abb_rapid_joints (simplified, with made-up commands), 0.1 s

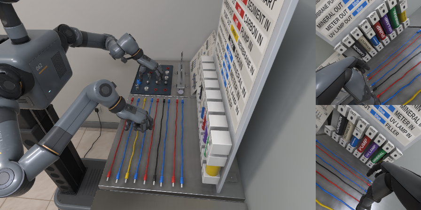R joints 29 57 -33 135 36 -90 61, 520 -169 214, 0 0 -100, 100 0 0, 55, tips 17 -5 124, 27 90 124, 6 44 75, -13 40 67. L joints 29 59 -33 135 37 -89 59, 517 170 211, -1 2 -100, -100 5 1, 83, tips 17 3 124, 28 -95 125, 6 -97 125, -17 -97 121. Torso joints 769. Base. Camera 667 -664 791, -10 74 -67, 99 11 -3
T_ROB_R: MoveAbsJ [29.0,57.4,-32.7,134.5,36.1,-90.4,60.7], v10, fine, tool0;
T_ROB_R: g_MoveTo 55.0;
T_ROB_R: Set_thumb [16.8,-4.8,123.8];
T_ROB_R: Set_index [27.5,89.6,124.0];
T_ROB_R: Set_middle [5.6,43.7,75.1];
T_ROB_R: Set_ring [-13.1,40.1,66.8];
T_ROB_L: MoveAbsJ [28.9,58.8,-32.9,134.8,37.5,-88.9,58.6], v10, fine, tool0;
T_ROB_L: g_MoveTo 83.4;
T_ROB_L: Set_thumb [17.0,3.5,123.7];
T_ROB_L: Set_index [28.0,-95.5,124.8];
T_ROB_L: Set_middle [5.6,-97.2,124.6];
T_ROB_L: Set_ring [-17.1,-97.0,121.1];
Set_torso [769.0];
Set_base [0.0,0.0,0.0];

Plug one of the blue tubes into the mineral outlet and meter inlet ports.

T_ROB_R: MoveAbsJ [30.1,56.0,-34.6,132.5,34.7,-89.8,60.8], v80, fine, tool0;
T_ROB_R: g_MoveTo 42.7;
T_ROB_R: Set_thumb [16.9,2.8,123.3];
T_ROB_R: Set_index [26.5,79.1,111.3];
T_ROB_R: Set_middle [5.6,43.7,75.0];
T_ROB_R: Set_ring [-12.9,40.7,66.9];
T_ROB_L: MoveAbsJ [26.1,62.0,-31.3,136.5,40.6,-82.3,48.3], v150, fine, tool0;
T_ROB_L: g_MoveTo 62.3;
T_ROB_L: Set_thumb [17.0,-8.5,123.6];
T_ROB_L: Set_index [27.0,-84.1,124.8];
T_ROB_L: Set_middle [5.6,-85.5,124.6];
T_ROB_L: Set_ring [-16.1,-85.2,121.1];
